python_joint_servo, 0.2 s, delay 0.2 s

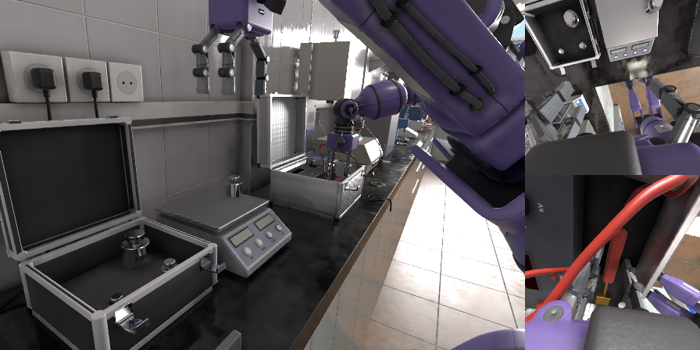R joints 137 107 -113 120 -82 74 -53, 482 -362 97, 0 0 -100, -100 0 0, 40. L joints 157 85 -91 102 -59 106 -127, 514 215 383, 0 0 -100, 0 -100 0, 128. Torso joints 343. Camera 179 680 390, 50 -83 -27, -85 -52 4
right.servo_j([2.397, 1.873, -1.979, 2.091, -1.434, 1.298, -0.927])
right.gripper.move(0.040)
left.servo_j([2.738, 1.479, -1.590, 1.778, -1.022, 1.854, -2.225])
left.gripper.move(0.128)
torso.move(0.343)

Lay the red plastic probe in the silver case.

right.servo_j([2.436, 1.893, -1.910, 2.081, -1.384, 1.400, -0.940])
